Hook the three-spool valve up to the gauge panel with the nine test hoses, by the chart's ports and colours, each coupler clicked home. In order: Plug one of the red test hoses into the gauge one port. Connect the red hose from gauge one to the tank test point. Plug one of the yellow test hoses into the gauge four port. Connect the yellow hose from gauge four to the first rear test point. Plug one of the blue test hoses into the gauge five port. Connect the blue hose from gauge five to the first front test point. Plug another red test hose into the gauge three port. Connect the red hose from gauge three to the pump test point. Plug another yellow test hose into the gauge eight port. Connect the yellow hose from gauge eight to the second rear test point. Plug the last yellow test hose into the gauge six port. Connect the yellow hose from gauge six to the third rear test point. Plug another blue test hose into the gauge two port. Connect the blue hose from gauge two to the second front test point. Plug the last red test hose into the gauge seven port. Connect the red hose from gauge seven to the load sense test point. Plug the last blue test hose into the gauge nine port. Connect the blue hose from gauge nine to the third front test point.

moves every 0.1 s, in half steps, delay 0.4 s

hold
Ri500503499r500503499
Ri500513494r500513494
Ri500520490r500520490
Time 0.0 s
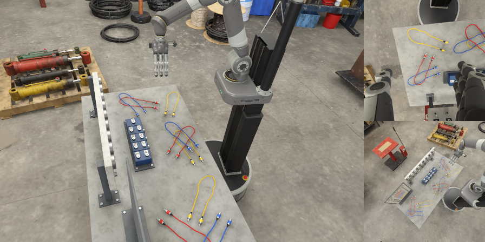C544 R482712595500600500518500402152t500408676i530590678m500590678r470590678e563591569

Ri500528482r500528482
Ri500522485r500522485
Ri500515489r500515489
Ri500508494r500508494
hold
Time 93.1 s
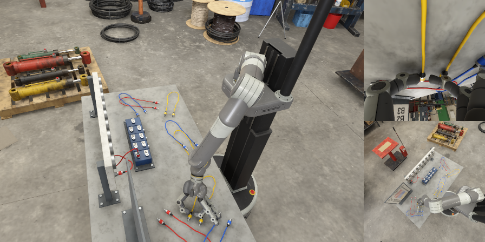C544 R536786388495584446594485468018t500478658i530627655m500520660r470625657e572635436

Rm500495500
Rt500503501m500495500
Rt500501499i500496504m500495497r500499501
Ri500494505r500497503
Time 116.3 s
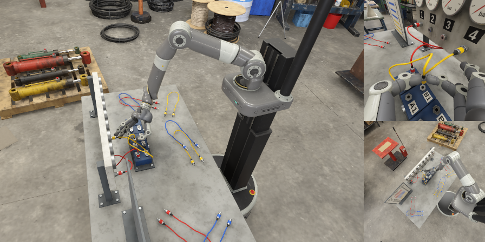C544 R458757477477551417404502528008t500483658i530594676m500514661r470594676e509629528

Ri500503499r500503499
hold
hold
R503508501503498503500
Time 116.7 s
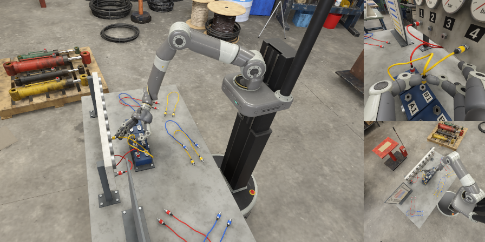C544 R458757477476551417404502529008t500483658i530590678m500514662r470589678e509630528

R506516504507496506500i500501499m500484491r500501499
R505520502
R501518502
R500514500
R500512500
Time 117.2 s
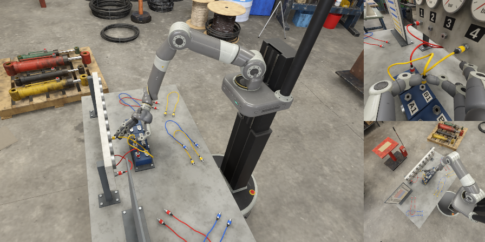C544 R458758477476551418404501528008t500483658i530593677m500514662r470593677e509630528

R502510499
R500508500t500510495m500483490
R500506500
R500506500
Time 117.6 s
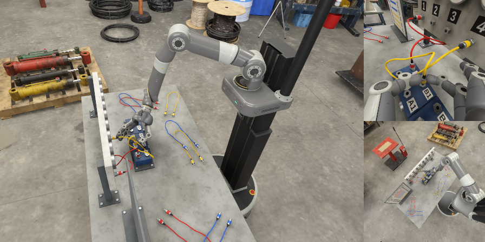C544 R458762478476553418404499527008t500483658i530594676m500514662r470594676e508633528

R500508500
R500510500t500512493m500480488
R500512500t500514492i500501500m500477485
R500512500t500516491m500475483
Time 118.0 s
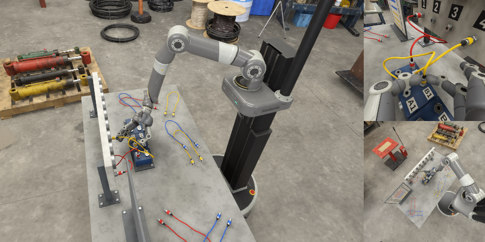C544 R458764478476552418404499527008t500483658i530594676m500514662r470594676e508634528

R500510500t500517489m500472480
Rt500519488m500470478
Rt500520487m500468477
hold
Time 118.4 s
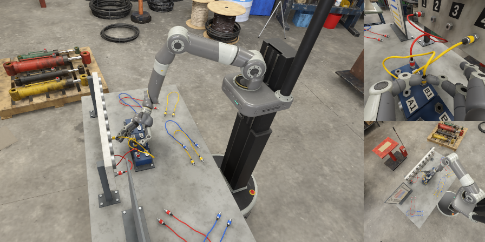C544 R458765478476552418404499527008t500483658i530594676m500514662r470594676e508636528

Rt500515491m500475484
R500504500t500505497m500491495
R500502500t500499500m500501500
R500500500t500498500m500502500
R500498500t500496500m500504500
R497494493496500500500
R494494485493502499500t500506500i500530481m500493499r500531481
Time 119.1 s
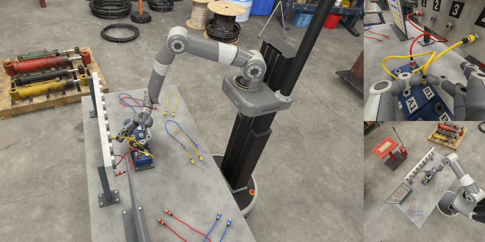C544 R458765478476552418404499527008t500483659i530595676m500514662r470594676e508636528

R495496489t500507499m500493498
hold
Rt500501499m500498499
Rt500506496i500499501m500488493r500499501
